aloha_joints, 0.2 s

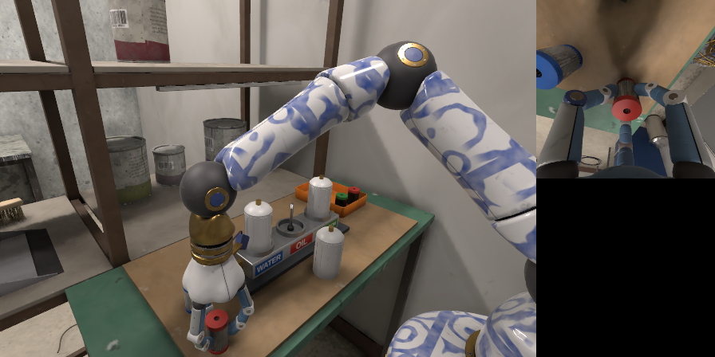R joints 11 49 62 104 -49 60 -99, 440 253 49, -1 1 -100, -99 16 1, 29, tips 0 -21 146, 20 11 146, -20 12 146. Torso joints 472. Base. Camera 151 445 460, 64 -67 -38, -72 -70 3
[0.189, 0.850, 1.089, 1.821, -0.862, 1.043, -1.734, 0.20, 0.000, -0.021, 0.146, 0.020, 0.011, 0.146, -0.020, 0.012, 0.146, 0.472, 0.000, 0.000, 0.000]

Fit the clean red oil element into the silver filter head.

[0.190, 0.848, 1.091, 1.820, -0.861, 1.045, -1.735, 0.10, 0.000, -0.014, 0.144, 0.011, 0.006, 0.142, -0.011, 0.006, 0.142, 0.472, 0.000, 0.000, 0.000]
